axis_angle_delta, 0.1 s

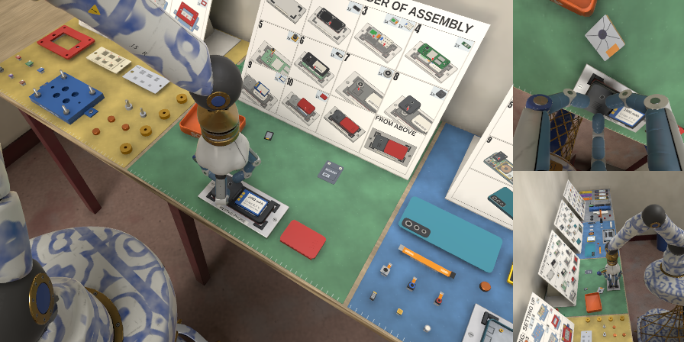R 415 47 34, 0 2 -100, 12 -99 -2, 25, tips 0 -22 133, 17 10 133, -17 10 133. Base. Camera 141 -272 647, 44 39 -81, 65 -76 -1

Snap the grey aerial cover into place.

position: 0.0 -0.1 -0.7; rotation: -0.99 -0.10 -0.11 0.8; gripper: 2.3; thumb: 0.0 0.1 0.0; index: -0.1 0.0 0.0; middle: 0.1 0.0 0.0
base: 0.0 0.0 0.0
